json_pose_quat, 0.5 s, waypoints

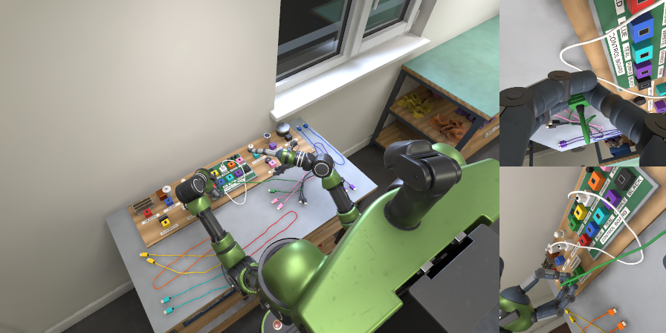R 562 -69 1025, 69 37 -62, -44 -46 -77, 126, tips 0 -75 145, 12 74 146, -12 74 146. L 610 130 940, 0 -46 -89, 89 -41 21, 0, tips 0 9 144, 12 2 142, -12 -16 147. Base. Camera -45 401 1995, 51 -33 -79, -56 -83 -2
{"right": {"position": [0.562, -0.069, 1.025], "rotation": [0.350, -0.815, 0.381, -0.260], "gripper": 0.126, "thumb": [0.000, -0.075, 0.145], "index": [0.012, 0.074, 0.146], "middle": [-0.012, 0.074, 0.146]}, "left": {"position": [0.610, 0.130, 0.940], "rotation": [0.202, 0.831, 0.504, -0.120], "gripper": 0.000, "thumb": [0.000, 0.009, 0.144], "index": [0.012, 0.002, 0.142], "middle": [-0.012, -0.016, 0.147]}, "base": [0.000, 0.000, 0.000]}

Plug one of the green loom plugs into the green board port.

{"right": {"position": [0.562, -0.070, 1.024], "rotation": [0.351, -0.815, 0.381, -0.259], "middle": [-0.012, 0.074, 0.147]}, "left": {"position": [0.692, 0.134, 0.943], "rotation": [0.206, 0.838, 0.491, -0.114], "thumb": [0.000, -0.002, 0.140], "index": [0.012, 0.006, 0.140], "middle": [-0.012, 0.008, 0.136]}}
